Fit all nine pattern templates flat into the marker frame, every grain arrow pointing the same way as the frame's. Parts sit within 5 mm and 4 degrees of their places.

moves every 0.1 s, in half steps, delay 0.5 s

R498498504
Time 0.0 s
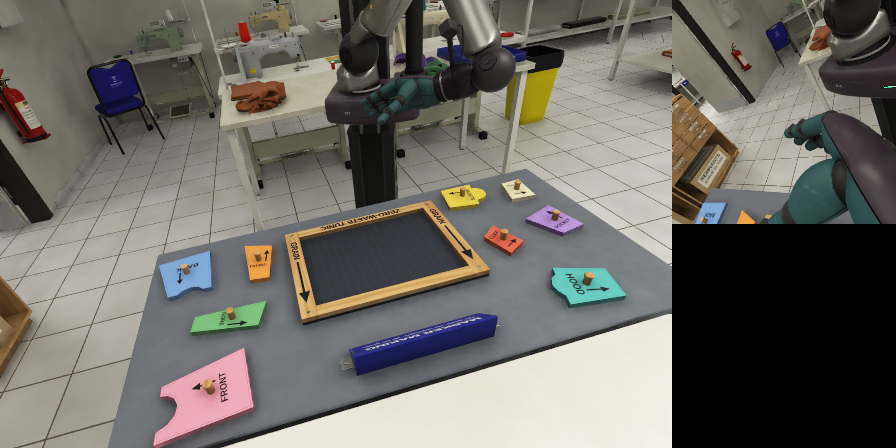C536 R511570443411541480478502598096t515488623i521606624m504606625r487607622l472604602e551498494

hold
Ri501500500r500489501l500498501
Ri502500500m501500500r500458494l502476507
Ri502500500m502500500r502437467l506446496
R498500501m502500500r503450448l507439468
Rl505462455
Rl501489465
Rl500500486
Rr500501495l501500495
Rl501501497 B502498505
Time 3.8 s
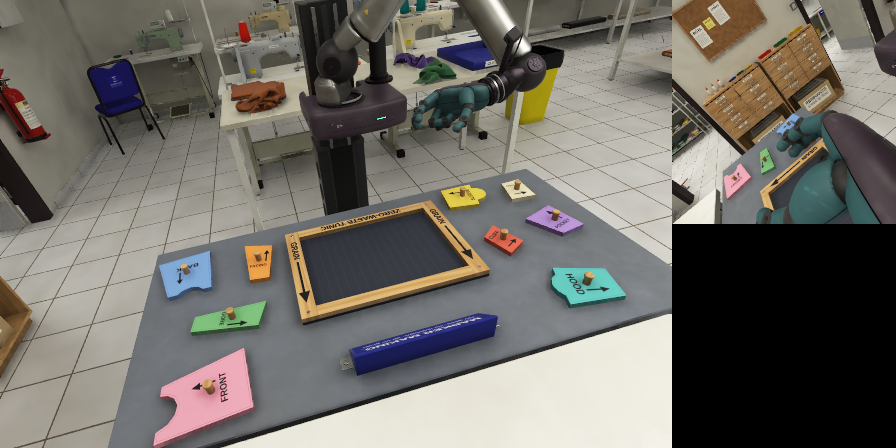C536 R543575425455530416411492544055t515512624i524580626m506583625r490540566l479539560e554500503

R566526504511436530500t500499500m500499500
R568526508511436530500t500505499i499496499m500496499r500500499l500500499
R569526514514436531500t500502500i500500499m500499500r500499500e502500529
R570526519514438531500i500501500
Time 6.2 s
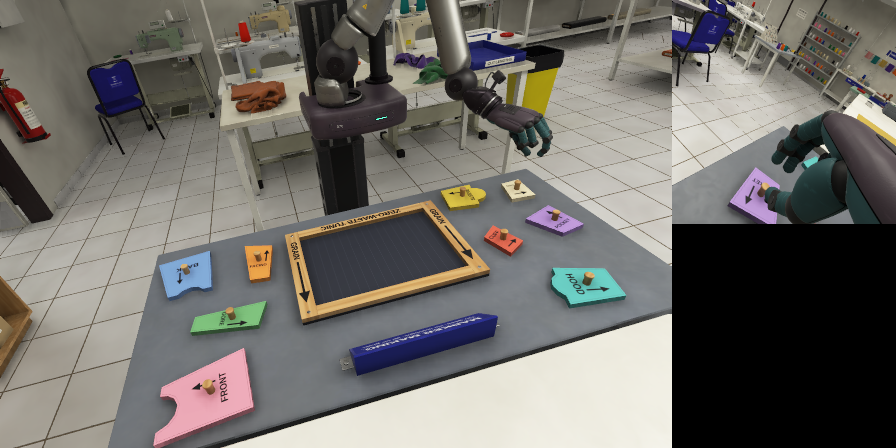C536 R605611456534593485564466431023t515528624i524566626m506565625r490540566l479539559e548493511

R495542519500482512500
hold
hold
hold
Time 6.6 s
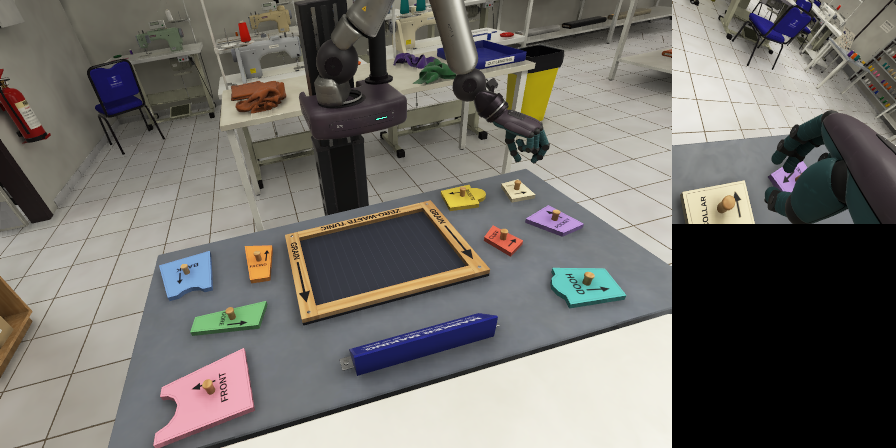C536 R606621466514599493589485458023t515528624i524566626m506565625r490540566l479539559e549495504

hold
hold
hold
hold
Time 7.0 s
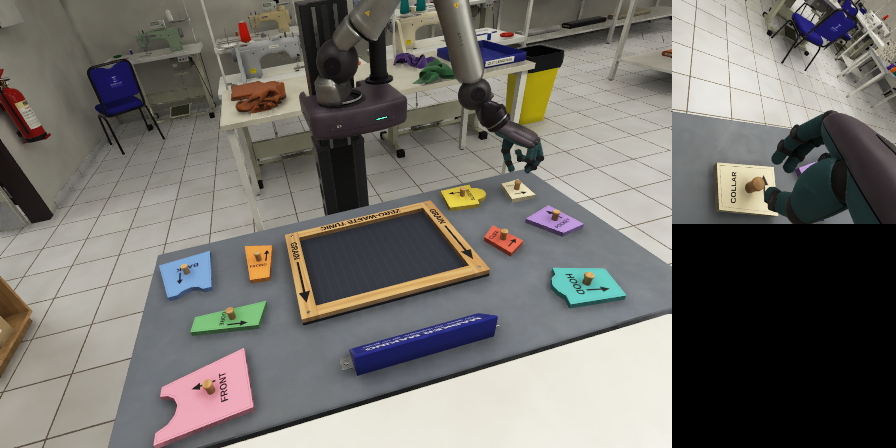C536 R606628469507600494594491468023t515528624i524566626m506565625r490540566l479539559e552498502

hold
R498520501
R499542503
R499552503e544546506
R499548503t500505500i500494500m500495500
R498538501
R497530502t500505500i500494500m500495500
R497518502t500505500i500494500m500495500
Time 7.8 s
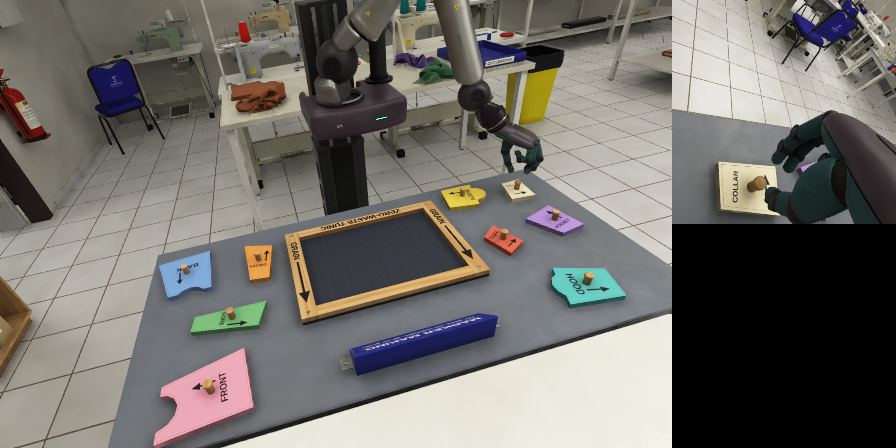C536 R606631469507600494594491468023t515528624i524566626m506565625r490540566l479539559e554500501

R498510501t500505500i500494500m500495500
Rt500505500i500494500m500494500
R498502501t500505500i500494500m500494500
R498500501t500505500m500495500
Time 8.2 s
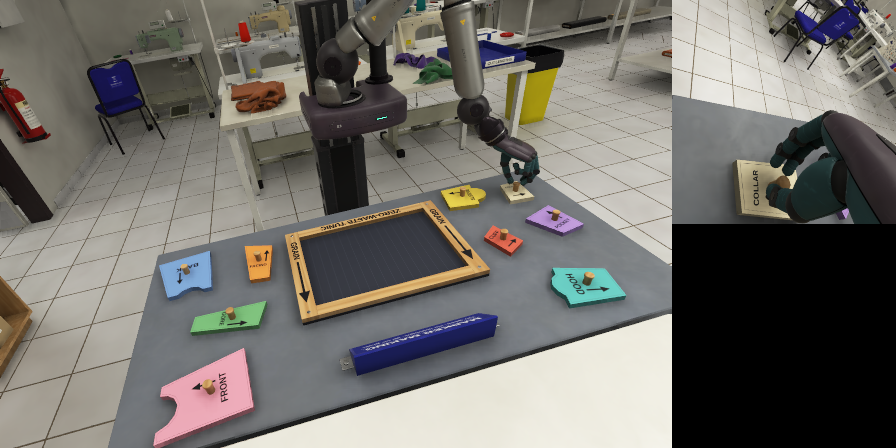C536 R606639469507600494594491468013t515533625i524560626m506560626r490540566l479539559e560507502

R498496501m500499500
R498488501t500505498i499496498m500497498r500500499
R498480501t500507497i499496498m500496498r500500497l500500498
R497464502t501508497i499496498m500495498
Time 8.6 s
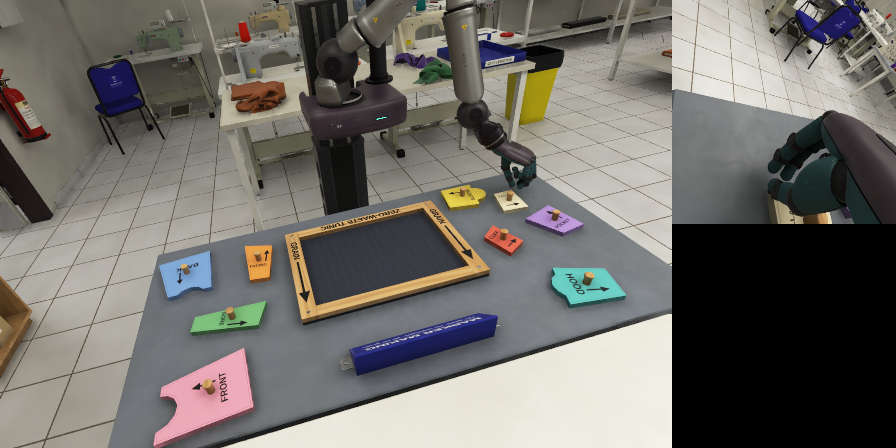C536 R606641469507600494594491468000t515538625i524553626m506554626r490540566l479539559e561508502

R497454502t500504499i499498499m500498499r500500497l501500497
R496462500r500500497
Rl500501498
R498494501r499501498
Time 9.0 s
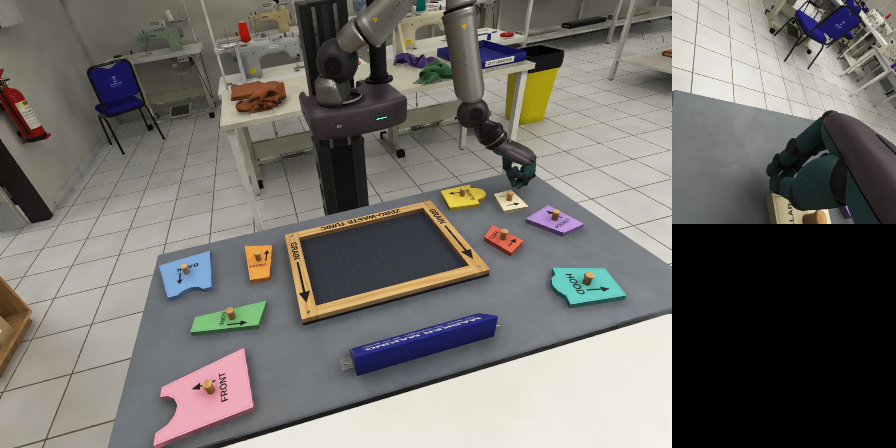C536 R606639469507600494594491468000t515542624i524550625m506551625r490540565l479539559e560507502

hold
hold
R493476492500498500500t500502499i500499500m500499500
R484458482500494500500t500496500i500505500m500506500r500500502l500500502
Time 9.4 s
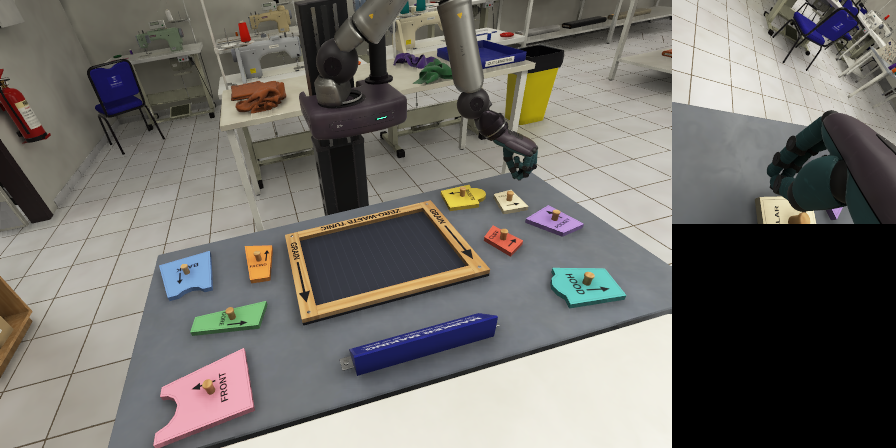C536 R606633469507600494594491468000t515542624i523551625m506551625r490540561l479539555e556502502

R463458455500486500500t500489500i501511500m500511500l500500503
R445478433500480500500t500487501m500515501
R449510435500482500500t500490500i500511500m500510500r500500502
R463530455500486500500t500495500m500505500r500500502l500500501e499526440
R481532481r500500502
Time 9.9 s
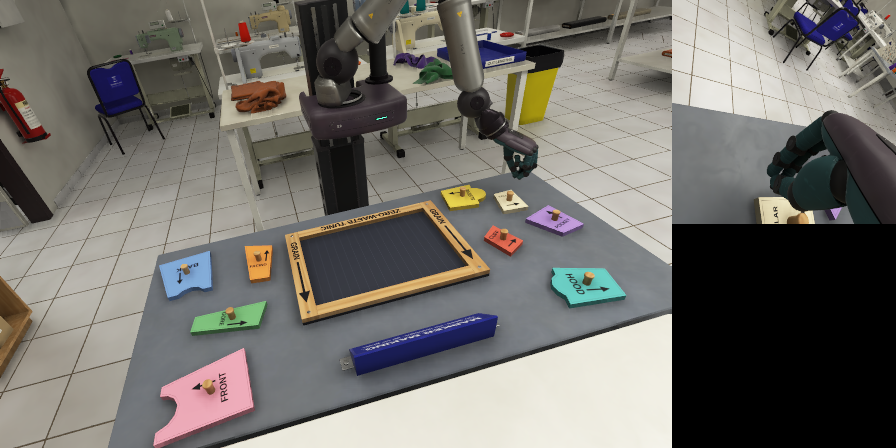C536 R606632469507600494594491468000t515542624i524551626m506551625r490541561l478540555e553499500

Ri500501500r500500502
Rl501499501
Rr500499501
hold
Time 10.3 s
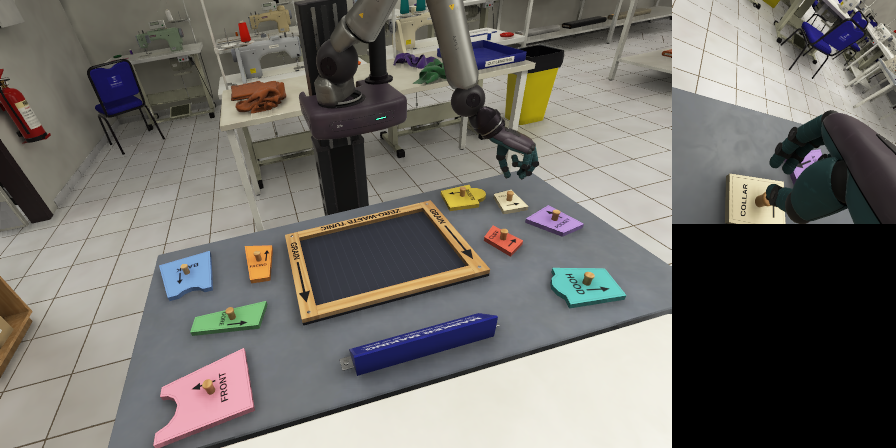C536 R598629458508600494597491478020t515529624i524564625m506565625r490541563l478540558e546499487

R498502501
R498520501
R500538500502498499500t500505500i500495500m500495500
R500544500
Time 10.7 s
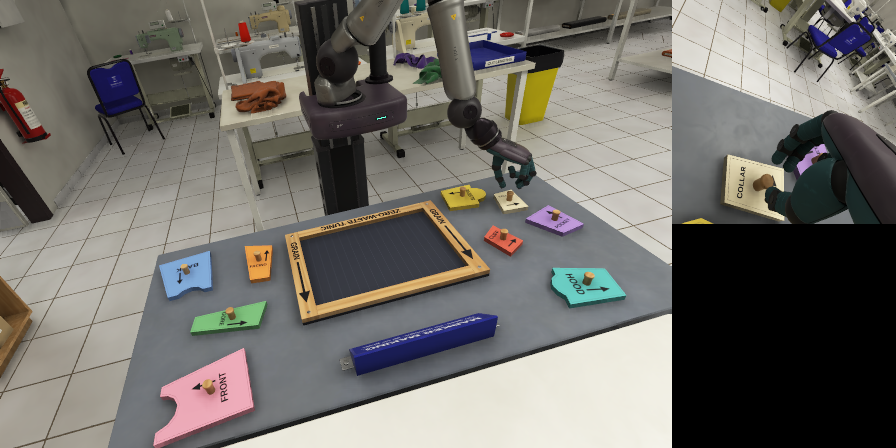C536 R596632457508600495598491480023t515528624i524566625m506566625r490540566l479539559e547500485

R497536499t500505500i500495500m500495500
R497520502t500504500i500495500m500495500
R497510502t500504500i500495500m500498500
Rt500504500i500495500m500501500
R498502501t500501500i500499500m500499500
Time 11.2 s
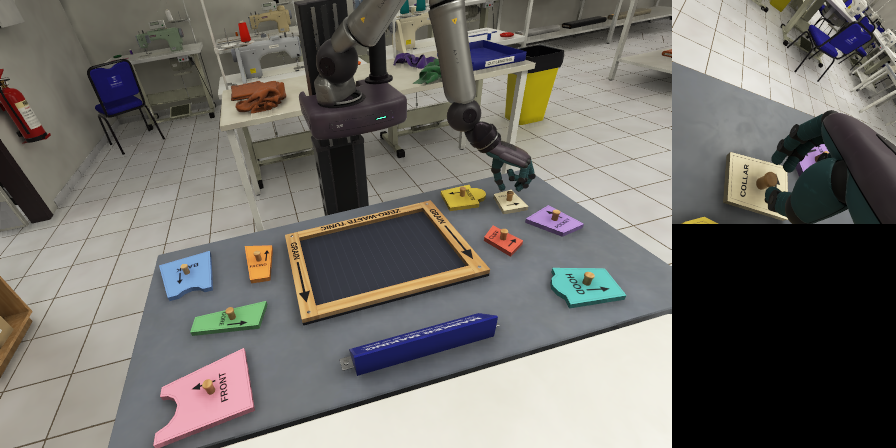C536 R596637457508600495598492481018t515530624i524563625m506563625r490540566l479539559e551505483

Rt500505498i499498499m500497499r500500499
R498496501t501508497i499497498m500495498r500500497l501500497
R498488501
R498478501t501506498i499496499m500496499r500500497
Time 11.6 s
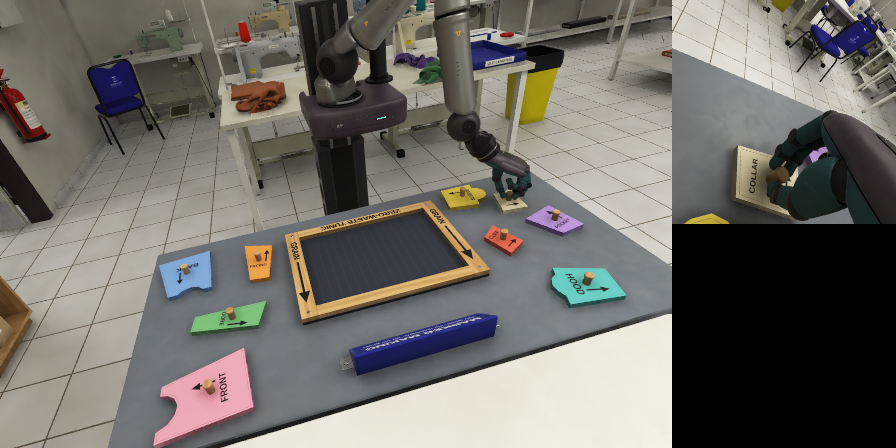C536 R596641457508600495598491481009t515535625i524558626m506559625r490540566l479539559e552507482

R498464501t501504499i499497499m500497499r500500497l500500498
R497454502l500500498
R498462501t500505499r500501498l500501498
hold
